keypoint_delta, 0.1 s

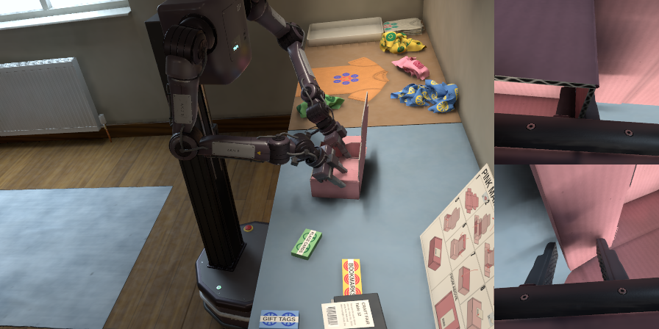R 169 938 1236, 60 79 15, 27 -37 89, 46. L 225 1004 1463, 47 87 -14, 27 1 96, 3. Base. Camera 1022, -9 56 82, 99 16 0

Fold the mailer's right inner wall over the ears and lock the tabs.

R505509515492497474491519468 L498514502497501497499501505 B500500500
